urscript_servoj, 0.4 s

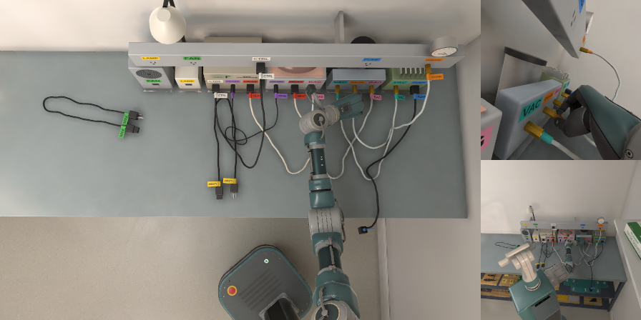R joints 26 29 24 54 -58 -68 102, 453 -725 891, 8 -61 -79, -43 -74 53, 0, tips 14 39 124, 16 58 126, 6 45 63, -10 42 56, -22 42 51. Torso joints 760. Base. Camera 408 -168 2125, 10 -9 -99, -64 -77 0
servoj([0.4591, 0.4999, 0.4226, 0.9408, -1.0163, -1.1848, 1.7772])
rq_move(255)
set_thumb([0.014, 0.039, 0.124])
set_index([0.016, 0.058, 0.126])
set_middle([0.006, 0.045, 0.063])
set_ring([-0.010, 0.042, 0.056])
set_little([-0.022, 0.042, 0.051])
set_torso([0.760])
set_base([0.000, 0.000, 0.0000])

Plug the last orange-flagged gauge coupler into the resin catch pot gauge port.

servoj([0.4618, 0.5010, 0.4211, 0.9350, -1.0146, -1.1783, 1.7787])
rq_move(248)
set_thumb([0.014, 0.036, 0.124])
set_index([0.016, 0.061, 0.126])
set_ring([-0.010, 0.041, 0.056])
set_base([0.000, 0.000, -0.0006])
